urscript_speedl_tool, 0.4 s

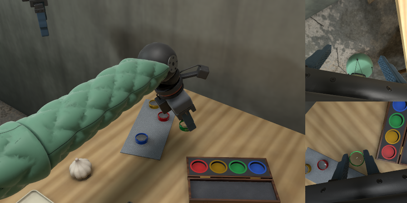R 88 559 668, 38 91 14, 38 -1 -93, 34. L -327 415 951, 0 100 0, 29 0 -96, 110. Camera 647, 0 60 80, 100 0 0

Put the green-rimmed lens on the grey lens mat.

speedl(in_tool([-0.118, -0.178, 0.007, 0.05, -0.01, -0.13]), a=5) # right
rq_move(255) # right
speedl(in_tool([-0.001, -0.002, -0.001, 0.00, 0.00, 0.00]), a=5) # left
rq_move(0) # left
